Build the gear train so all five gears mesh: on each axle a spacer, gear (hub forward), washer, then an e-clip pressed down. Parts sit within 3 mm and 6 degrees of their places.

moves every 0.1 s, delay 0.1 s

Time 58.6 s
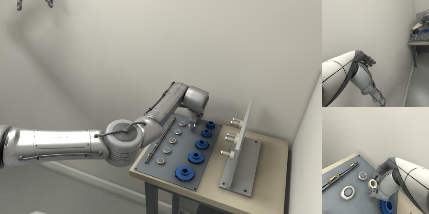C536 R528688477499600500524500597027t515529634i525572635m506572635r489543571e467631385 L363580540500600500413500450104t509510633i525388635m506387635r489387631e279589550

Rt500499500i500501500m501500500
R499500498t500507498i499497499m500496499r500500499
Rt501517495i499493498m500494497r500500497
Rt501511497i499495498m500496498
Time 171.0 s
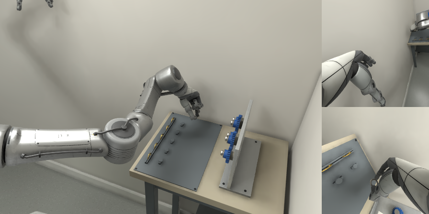C536 R533675472546578457540525588011t517532622i518569623m507549568r489546560e465634391 L363580540500600500413500450104t509510633i525388635m506387635r489387631e279589550

R528486482479488483500t501510497
R528488481479488483500t501510497e502489501
R527489482479487483500t501510497
R526491482479487483500t501510496
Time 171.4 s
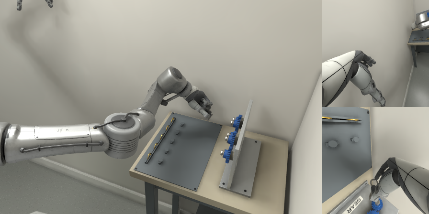C536 R546668464570549448532543584011t517532622i518569623m507549568r489546560e466629391 L363580540500600500413500450104t509510633i525388635m506387635r489387631e279589550

R523493484479487483500t501510496
R521495485479488484500t501510497
R519497486482490487500t500510497
R515498489487492490500t500510497
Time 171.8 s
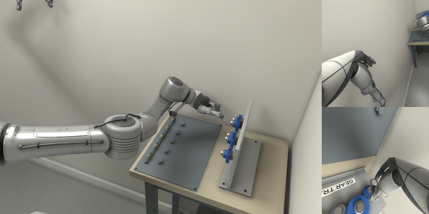C536 R556665459586516452530560574011t517532622i518569623m507549568r489546560e467628388 L363580540500600500413500450104t509510633i525388635m506387635r489387631e280589550

R508498493493495494500t500510497
Rt500510497
Rt500510497
Rt500510497
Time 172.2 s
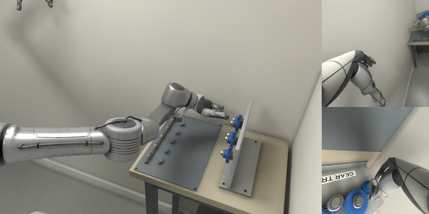C536 R559664457590506457530565570011t517532622i518569623m507549568r489546560e467628387 L363580540500600500413500450104t509510633i525388635m506387635r489387631e280589550

R501500498t500510497
R506500496502502503500t500510497
R510499494503504505500t500510497
R510498494502503504500t500510497
R506499496500501502500t500511496
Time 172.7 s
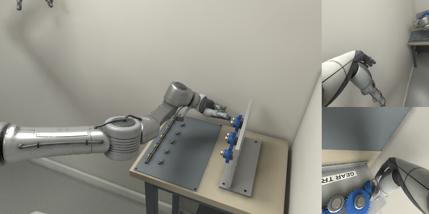C536 R562664456588510454530564571011t517532622i518569623m507549568r489546560e467628388 L363580540500600500413500450104t509510633i525388635m506387635r489387631e280589550

R505499496497500502500t500511496
R504499496493500503500t500510497
R504499496491500504500t500510497
R503499497490500505500t500510497
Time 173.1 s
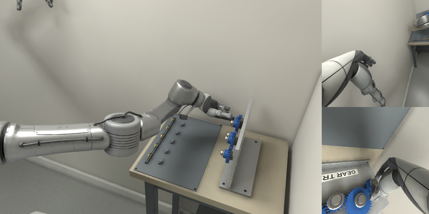C536 R564664454588511453528568568011t517532622i518569623m507549568r489546560e466627391 L363580540500600500413500450104t509510633i525388635m506387635r489387631e280589550

R503499497490500505500t500511497
R501499498491500504500t500510497
R500499498t500510496
R500499498498500501500t500510496
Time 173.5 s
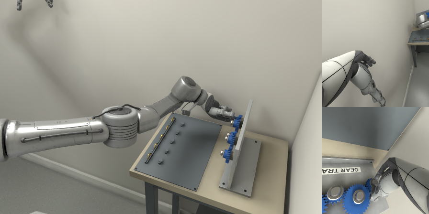C536 R566664454587510452523579557011t517532622i518569623m507549568r489546560e464626398 L363580540500600500413500450104t509510633i525388635m506387635r489387631e279589550

Rt500511497
Rt500511497
Rt500508498i501493498
Rt500503499i500497499
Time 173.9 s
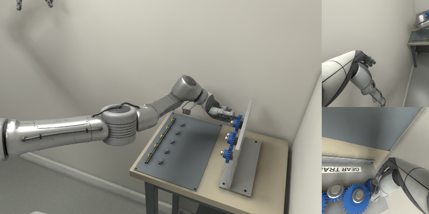C536 R566664454587509451523580556011t517532622i518569623m507549568r489546560e464626399 L363580540500600500413500450104t509510633i525388635m506387635r489387631e279589550

Rt500499500i500501500
hold
Rt500499500i500501500
Rt500498500i500502500
R498499498t499496500i499504500
R494499500t499495500i499505500m500499503r500499503
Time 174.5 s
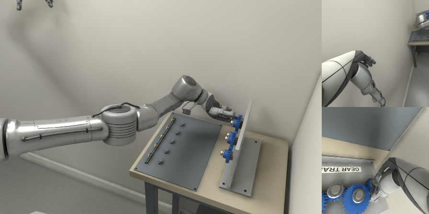C536 R566664454587509451523580556014t516530622i518571623m507549568r489546560e464626399 L363580540500600500413500450104t509510633i525388635m506387635r489387631e279589550

R489499502501500500500m500498507r500498506
R484500505504501500500m500498508r500497507
R479501508509502500500m500499507r500499506e504499494
R473503512514503500500m500500505r500500505
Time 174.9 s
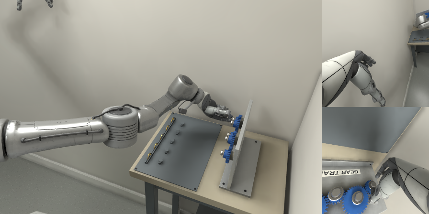C536 R561665456587511451523578559020t516526622i517576623m507547576r489543567e465626397 L363580540500600500413500450104t509510633i525388635m506387635r489387631e280589550

R467505515518504500500
R460508519520505500500r500500502
R457509521520505500500m500500501
R453511523520504500500
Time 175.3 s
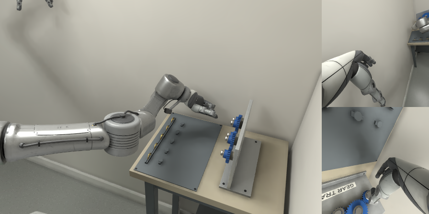C536 R547668463584523451527561575020t516525622i517576623m507547579r489544571e466627391 L363580540500600500413500450104t509510633i525388635m506387635r489387631e280589550

R451513524519504500500e496517501
R450514524519504501500e494520504
R452514524520505501500e492522507
R455515522520505500500
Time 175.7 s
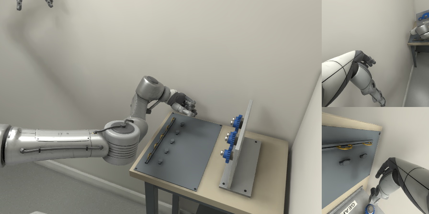C536 R527674474581537455531538587020t516525622i517576623m507547580r489544571e465634390 L363580540500600500413500450104t509510633i525388635m506387635r489387631e280589550

R458515521519505500500
R464515517519504500500
R469514514519504500500
R478513509516503500500
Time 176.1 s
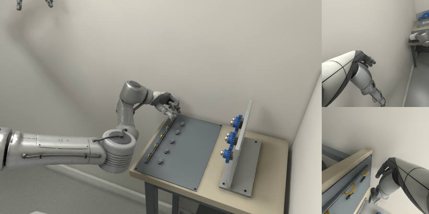C536 R511680482578549461537513592020t516525622i517576623m507547580r489544571e461645392 L363580540500600500413500450104t509510633i525388635m506387635r489387631e279589550

R486512505512503500500
R494508501507502500500
hold
R499499499
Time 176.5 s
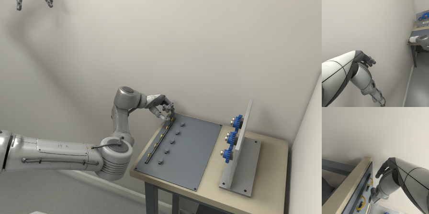C536 R506685485576555466541500591020t516525622i517576623m507547580r489544571e458653391 L363580540500600500413500450104t509510633i525388635m506387635r489387631e279589550

hold
R500500499t500502500i500499500
R502504499t501505500i501496500
R502509499500499499500t501508500i501492500
R502510499t501505500i501491501
R500507499t501504500i500496500
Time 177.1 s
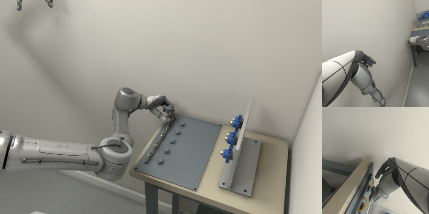C536 R507687485577554466540500592013t516530622i518572623m507547580r489544571e457653391 L363580540500600500413500450104t509510633i525388635m506387635r489387631e279589550

R500503498500500500500i500499500
Rt500505499i500496498m500500499r500500499
Rt500505499i501494498m500500497r500500497
hold
